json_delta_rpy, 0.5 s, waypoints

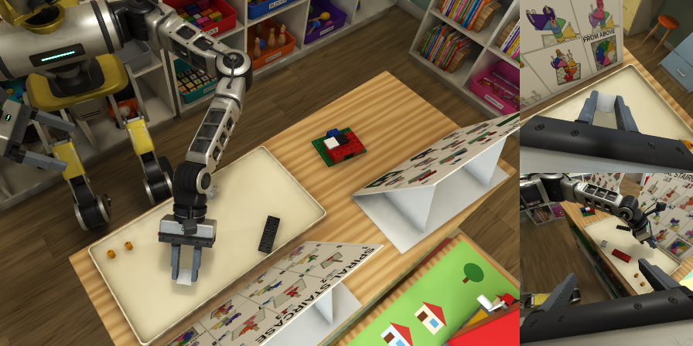R 363 -43 238, 31 76 -57, 95 -25 19, 110. L 659 89 70, 62 -39 -68, -54 -84 -1, 31. Camera 973 78 902, -48 27 -83, 44 90 4

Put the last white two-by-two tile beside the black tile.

{"right": {"position": {"x": -0.2, "y": 0.0, "z": -0.1}}, "left": {"position": {"x": -47.0, "y": 146.8, "z": 24.6}, "rotation": {"roll": -0.2, "pitch": 0.6, "yaw": 32.8}, "grip": 0.00}}
